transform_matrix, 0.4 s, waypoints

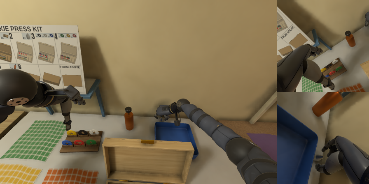R 674 -141 34, 25 -7 -97, 26 97 0, 26, tips 15 18 125, 15 76 126, 6 43 74, -10 40 66, -21 39 59. L 427 242 354, 0 0 -100, -100 0 0, 96, tips 15 12 123, 21 -106 124, 4 -106 125, -12 -107 122, -28 -104 102. Base. Head 1 38. Camera 136 2 688, 79 2 -62, 3 -100 0
right matrix: -0.933 0.258 0.251 0.674 0.248 0.966 -0.070 -0.141 -0.260 -0.003 -0.965 0.034; gripper: 0.026; thumb: 0.015 0.018 0.125; index: 0.015 0.076 0.126; middle: 0.006 0.043 0.074; ring: -0.010 0.040 0.066; little: -0.021 0.039 0.059
left matrix: 0.000 -1.000 0.000 0.427 -1.000 0.000 0.000 0.242 0.000 0.000 -1.000 0.354; gripper: 0.096; thumb: 0.015 0.012 0.123; index: 0.021 -0.106 0.124; middle: 0.004 -0.106 0.125; ring: -0.012 -0.107 0.122; little: -0.028 -0.104 0.102
base: 0.000 0.000 0.000
head: 0.026 0.667

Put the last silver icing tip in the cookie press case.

right matrix: -0.933 0.258 0.251 0.675 0.250 0.966 -0.061 -0.141 -0.258 0.006 -0.966 0.018; middle: 0.007 0.043 0.074
left matrix: 0.000 -1.000 0.002 0.427 -1.000 0.000 0.000 0.242 0.000 -0.002 -1.000 0.353
